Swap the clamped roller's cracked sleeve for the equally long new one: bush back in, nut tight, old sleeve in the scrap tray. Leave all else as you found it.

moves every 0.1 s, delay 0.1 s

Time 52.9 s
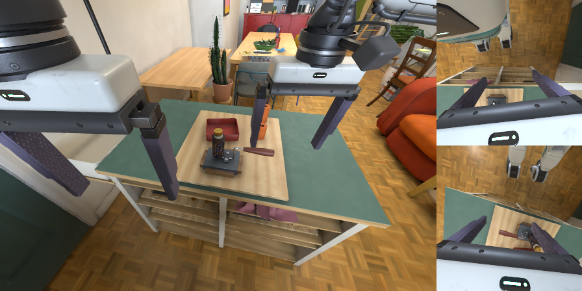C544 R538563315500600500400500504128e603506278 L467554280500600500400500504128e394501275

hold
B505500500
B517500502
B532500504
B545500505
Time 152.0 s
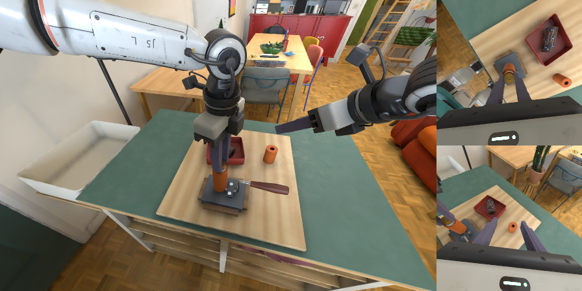C544 R550569341469571563590500544066e631533255 L502585318500600500568500573027e432504295

L500500500500558500500
L500500500500558500500
L500500500500558500500e498509503
L500500500500558500500
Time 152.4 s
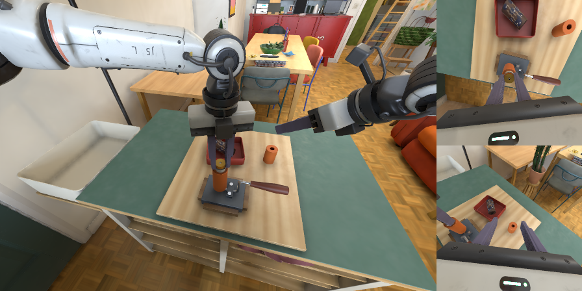C544 R550569341469571563590500544066e631533255 L502585318500600500600500505027e431509297

L500500500500558500500
L500500500500558500500
L500500500500558500500
L500500500500558500500
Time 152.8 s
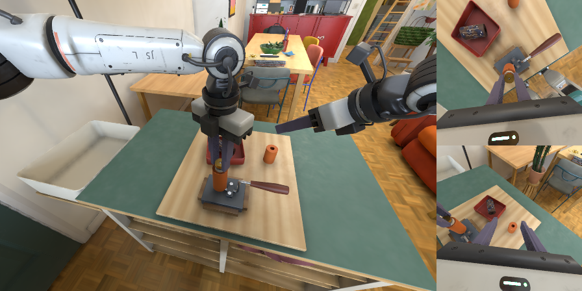C544 R550569341469571563590500544066e631533255 L502585318500600500568500427027e430513299

L500500500500558500500
L501500500500558500500e501506502
L501500500500558500500
L501500500500558500500
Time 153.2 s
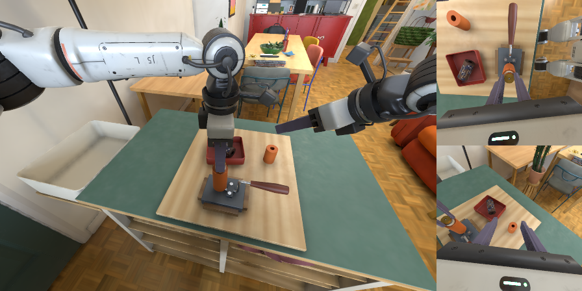C544 R550569341469571563590500544066e631533255 L502585318500600500487500401027e429517300

L500500500500558500500
L500500500500558500500
L500500500500558500500
L500500500500558500500e501503501
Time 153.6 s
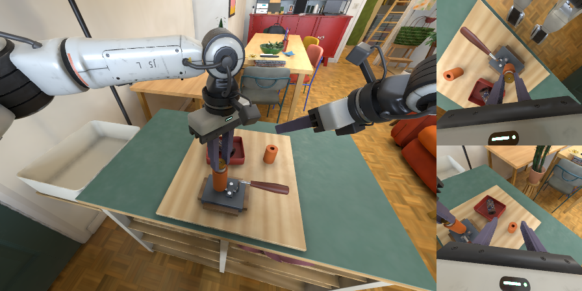C544 R550569341469571563590500544066e631533255 L502585318500600500416500446027e429521301

L500500499500558500500
L500500499500558500500
L500500499500558500500
L500500500500558500500
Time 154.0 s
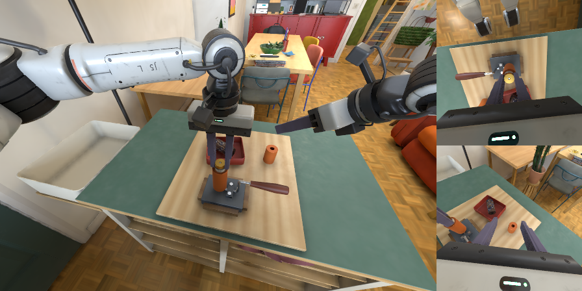C544 R550569341469571563590500544066e631533255 L502585318500600500408500540027e429524302

L500500500500555500511
L500500500500536500500
L500500500500511500500
L500500500500480500500
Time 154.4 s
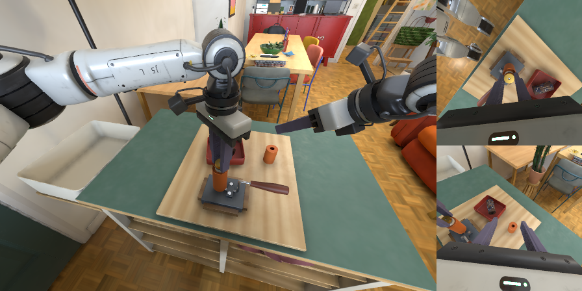C544 R550569341469571563590500544066e631533255 L502585318500600500441500581038e429526302

L500500499500455500500
L500500500500445500500e498491498
L500500500500444500500
L500499500500443500500
